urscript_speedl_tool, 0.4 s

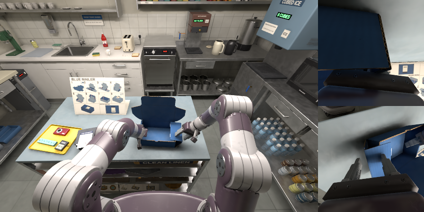R 140 694 454, -49 86 12, -86 -50 6, 58. L -130 740 519, -9 81 57, -98 -16 7, 20. Base. Head 0 43. Camera 1652, 0 69 73, 100 0 0

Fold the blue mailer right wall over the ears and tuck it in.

speedl(in_tool([-0.002, 0.080, 0.038, 0.10, 0.03, -0.02]), a=5) # right
rq_move(134) # right
speedl(in_tool([0.000, 0.000, 0.000, 0.00, 0.00, 0.00]), a=5) # left
rq_move(223) # left
set_base([0.000, 0.000, 0.000])
set_head([0.00, 0.00])
